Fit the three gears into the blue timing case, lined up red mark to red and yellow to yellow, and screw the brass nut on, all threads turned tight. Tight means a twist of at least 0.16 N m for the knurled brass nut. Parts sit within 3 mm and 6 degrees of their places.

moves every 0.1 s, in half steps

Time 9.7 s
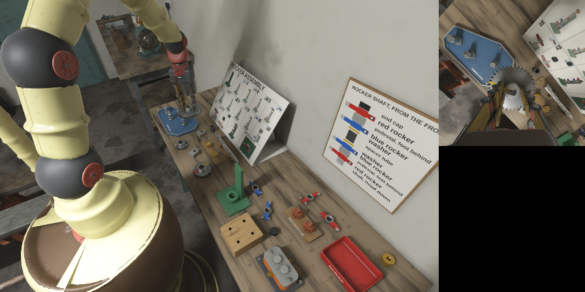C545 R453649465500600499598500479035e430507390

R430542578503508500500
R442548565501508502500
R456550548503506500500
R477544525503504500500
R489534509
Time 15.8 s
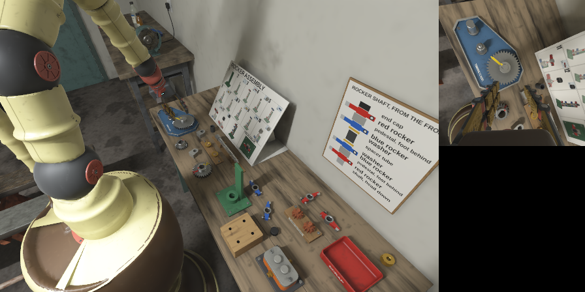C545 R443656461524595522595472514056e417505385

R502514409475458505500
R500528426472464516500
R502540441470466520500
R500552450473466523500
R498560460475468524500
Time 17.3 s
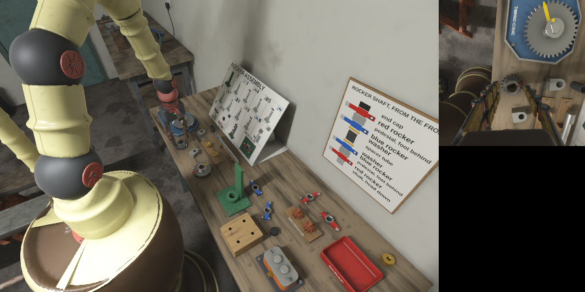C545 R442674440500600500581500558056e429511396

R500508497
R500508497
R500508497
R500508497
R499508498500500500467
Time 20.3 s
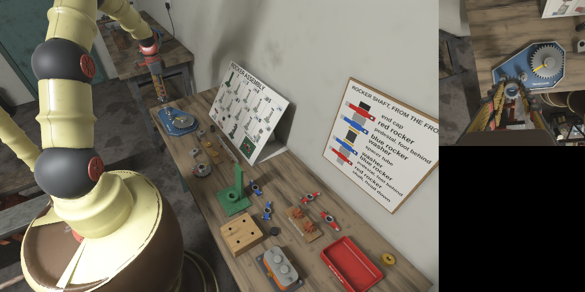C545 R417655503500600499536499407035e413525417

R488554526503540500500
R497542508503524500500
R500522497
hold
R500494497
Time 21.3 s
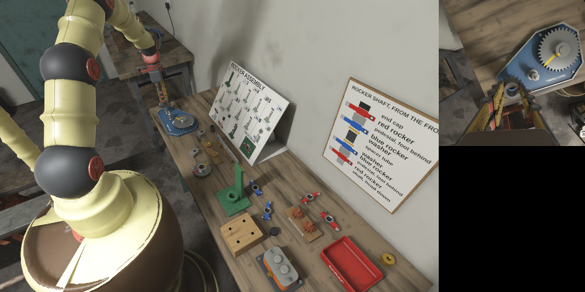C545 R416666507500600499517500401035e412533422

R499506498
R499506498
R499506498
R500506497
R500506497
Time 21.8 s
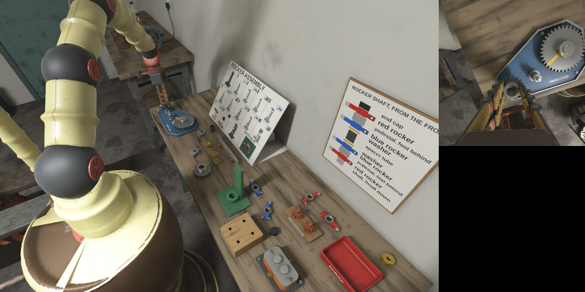C545 R416669507500600499517499401035e412535423

R500506497
R500508497
R500506497
R500506497
R500506497
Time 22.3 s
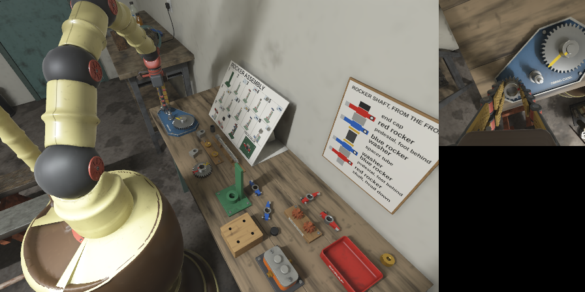C545 R416672507500600499517499401035e412537424

R500506497
R500506497
R500506497
R500506497
R500506497
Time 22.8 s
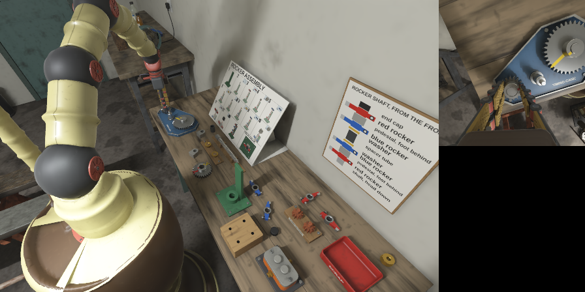C545 R416675507500600499517499401035e412539425

R500502497
R500498497
hold
hold
R500494497
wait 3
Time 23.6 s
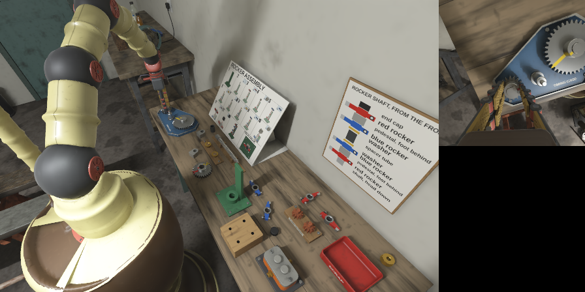C545 R416676507500600499517500401035e413539425

R500496497500500500512
hold
hold
hold
hold
hold
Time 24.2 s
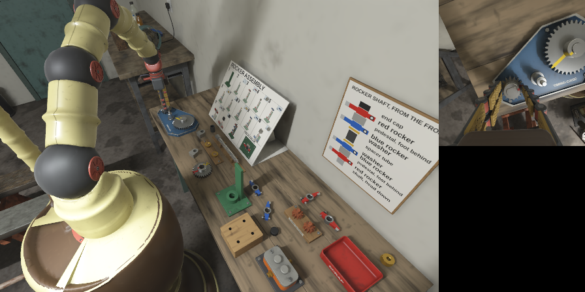C545 R416676507500600499517499401047e413539425

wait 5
R499496496
hold
hold
hold
R500468497504498502500
R502440493510494505509
R510416475524484513500
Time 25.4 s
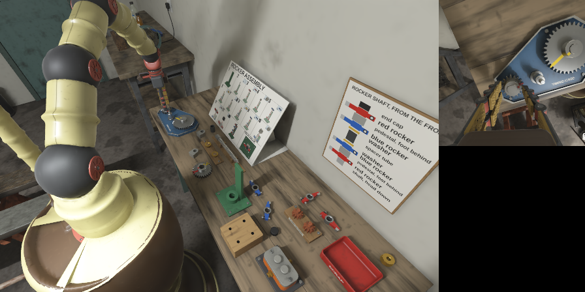C545 R416671507498600502518503402047e413534423

R521418451537474519500
R530428440542472519500
R532444439539476514500
R530458440534478513500
R529466444533480508500
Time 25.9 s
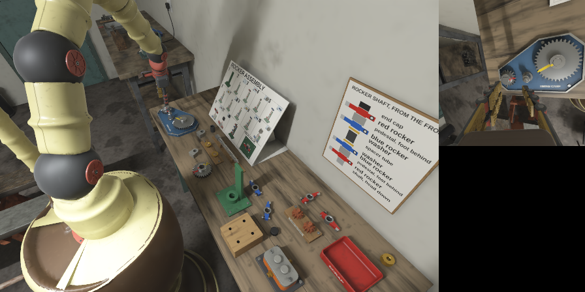C545 R422655494482593532535536414048e422513401

R529468441534482506500
R529472438532482504500
R532474436534482503500
R535478430534482497500
R537482426535482494500
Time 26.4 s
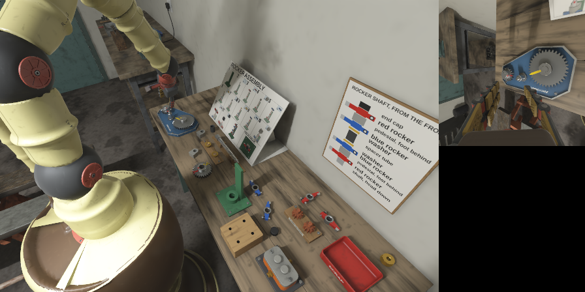C545 R430649479473580554546560434056e427511380

R542486417532480488500
R549492403530480480500
R553494392524478472500
R554494388517478467500
R554496388507478462500
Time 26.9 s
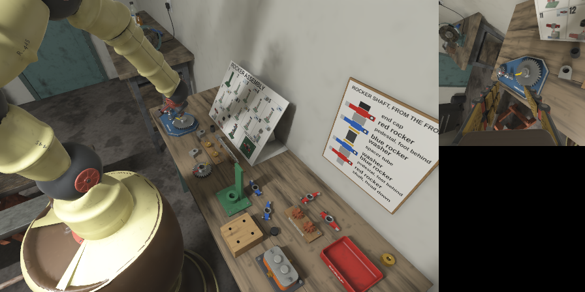C545 R442647455476570567567562459056e426513357

R556500390498480460500
R556504390486478456500
R557510388475478455500e475474453
R556520387464474457500
R557528388453472461500
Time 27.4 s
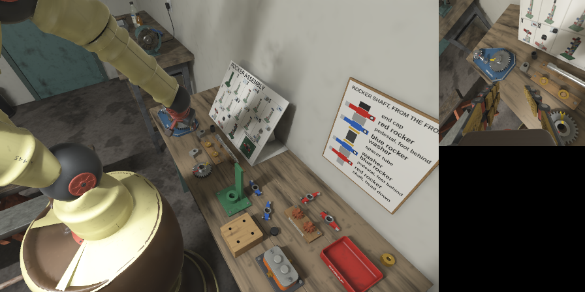C545 R455649427490583554590530470056e421508342

R554538396449472468500
R548544412451474473500
R542548420452474481500
R534556432454474486500e569498591
R529566444454474492500e566528593
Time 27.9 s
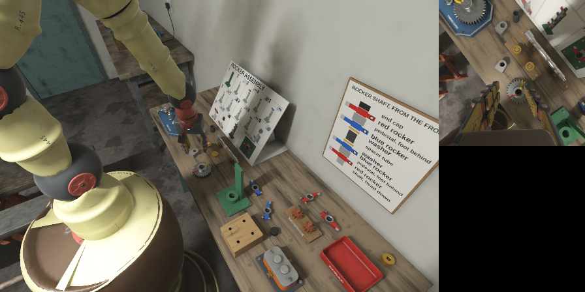C545 R466660406499599517599503487056e434500357

R519570463465480496500e556544584
R510562484479488497500e547542570
R502542496e529530546
hold
R502500499
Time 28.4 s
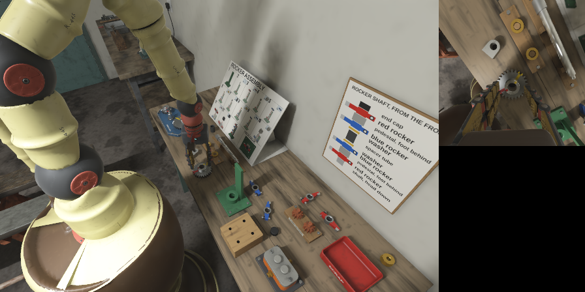C545 R468674401499600500600501496056e443507370

hold
hold
hold
hold
R500498500
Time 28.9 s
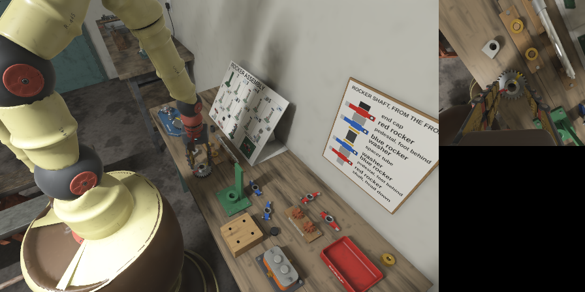C545 R468674401500600500600500496056e443507370

hold
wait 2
R500498497
R500502497
R500506497
R500510497
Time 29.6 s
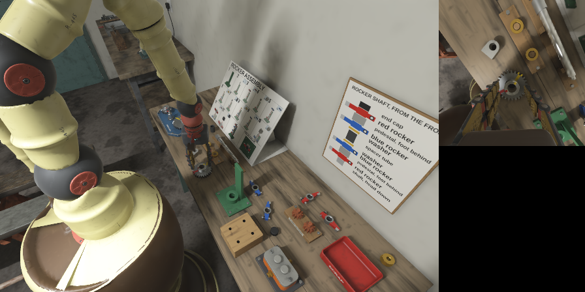C545 R468675401500600500600500496056e444508371

R500510497
R500508497
R500508497
R500508497
R500510497500500500469
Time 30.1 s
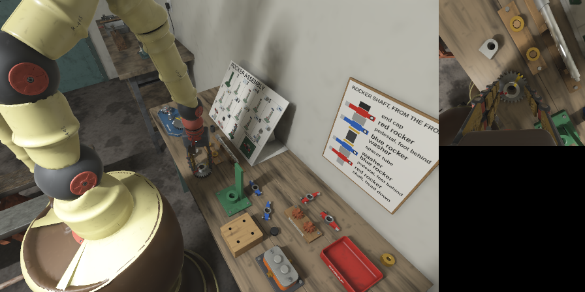C545 R468678401500600500600500496056e445510373

R500508497
R499508496
hold
hold
hold
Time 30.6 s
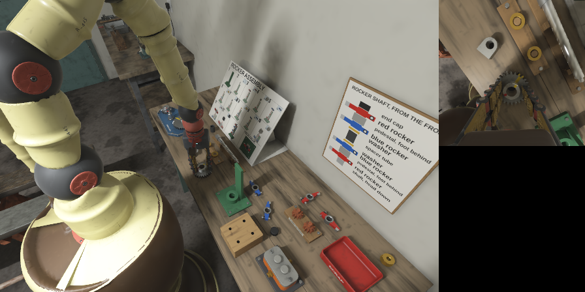C545 R468680401500600499600500496041e446512374

hold
hold
hold
hold
hold
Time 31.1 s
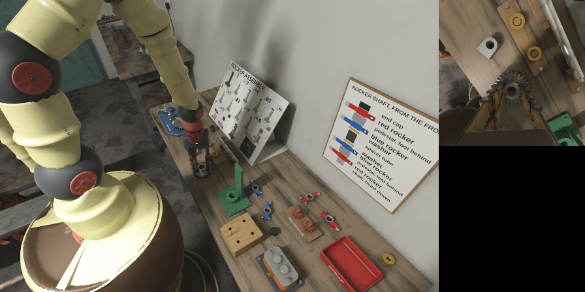C545 R468680401500600500600500496037e446512374

R499468498500504500500
R498436501500508500500
R493404516502522499500
R483394530500534500500
R473398555500542500500
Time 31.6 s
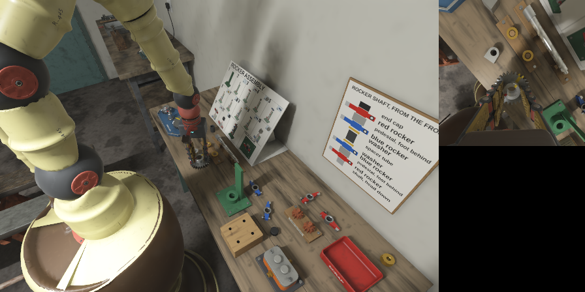C545 R467665404500600500598500482037e437502366

R464412575501542502500
R456430590501544502500
R451444597501544502500
R449454601501544502500
R448462602501544502500
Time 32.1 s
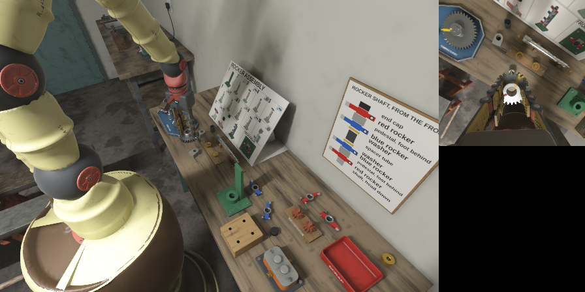C545 R456649426500600499585499448037e427498367

R448470605501544502500
R446476606501544502500
R446478606503544500500
R446480606503544500500
R445484605503544500500
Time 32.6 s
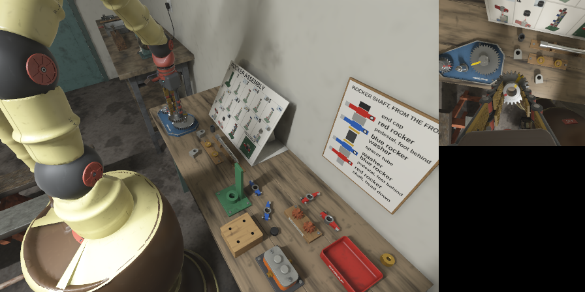C545 R443644452500600498560498420037e423502380

R445490608504544502500
R446502606504544502500
R448514605503544500500
R448528602501544502500
R450540595503544500500
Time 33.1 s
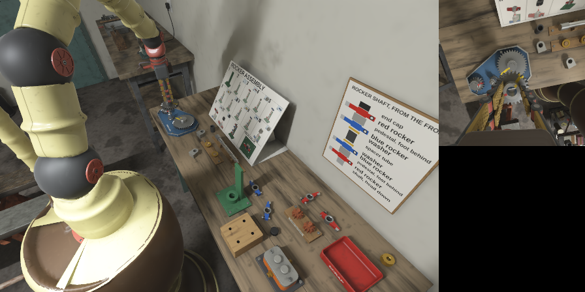C545 R430647479500600498526498403037e419512398

R458550578503540500500
R470554557503534500500
R482550531504524502500
R492540512504514502500
R499520498
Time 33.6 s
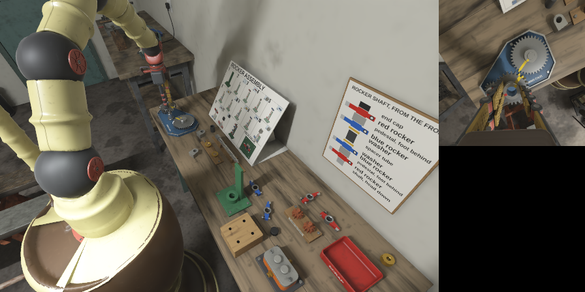C545 R423661492499600500501500400037e416524411

R500502497
hold
hold
hold
R500496497
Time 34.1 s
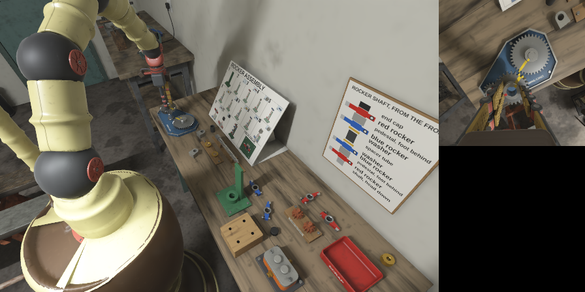C545 R423662492499600500500500400037e416525411

R500500497
R500504497
R499506498500502500500
R499506498
R497506497
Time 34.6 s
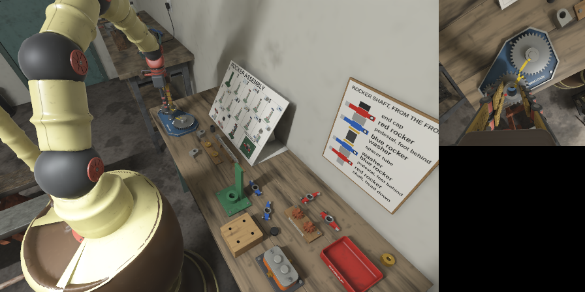C545 R423665493499600500499500400037e416526412

R499504496
R499504496
R500504497
R500504497
R500504497
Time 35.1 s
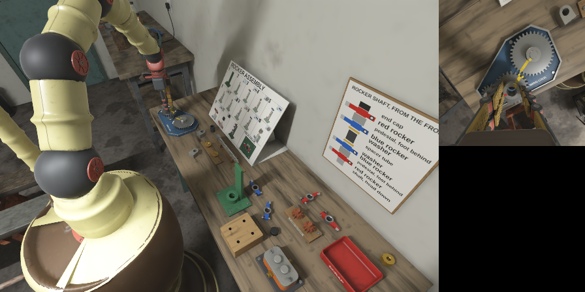C545 R423668493499600500499500400037e416528413

R500504497
R500504497
R500504497
R500506497
R500510497
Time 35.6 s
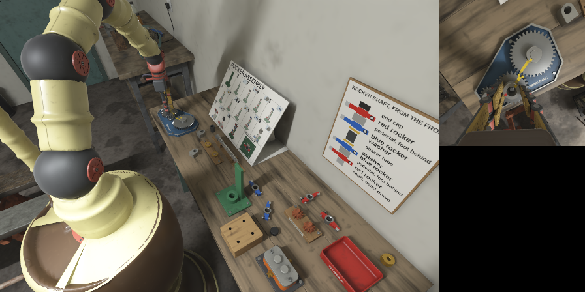C545 R423670492499600500499500400037e417530414

R500508497
R500504497
R500502497
R499504498
R499504498
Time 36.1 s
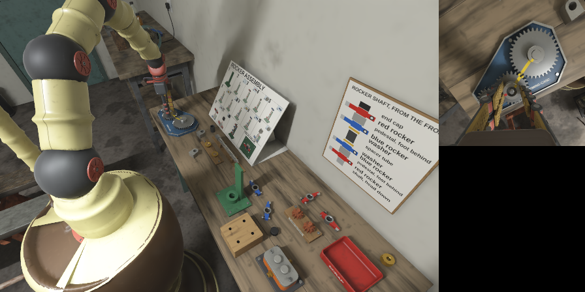C545 R423673492499600500499500400037e417531416

R499504498
R500504497
R500504497
R500504497
hold
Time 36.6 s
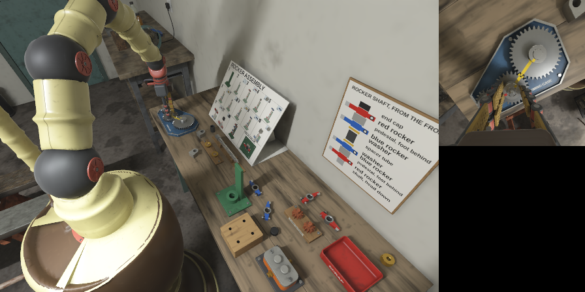C545 R423676492499600500499500400037e417533416

hold
R500494497
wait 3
R500492497
hold
hold
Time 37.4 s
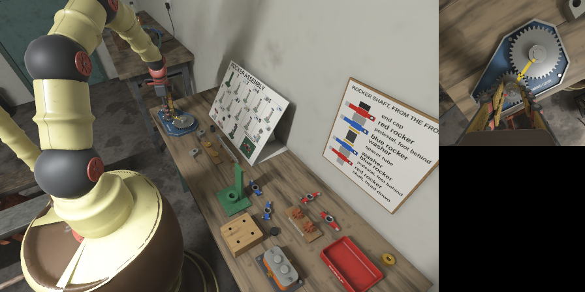C545 R423676492499600500499500400037e417533416

hold
R500496497500500500512
hold
hold
hold
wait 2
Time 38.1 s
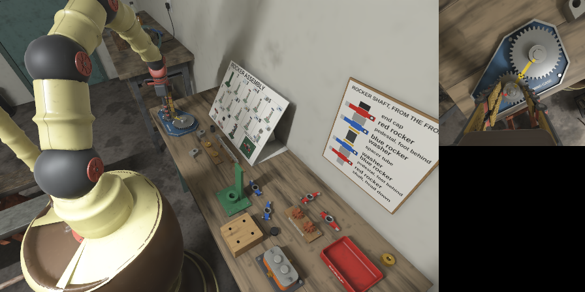C545 R423676492499600500499500400049e417533416

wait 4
R499496496
R498494494
hold
hold
hold
R500472497503500500497
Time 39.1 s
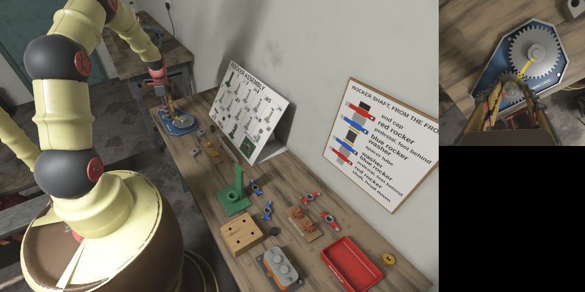C545 R423675492499600500499500400049e417533416

R505444496510498502500
R518418482525496510500
R535414457537496519500
R548426446542496522500
R554444443540498519500
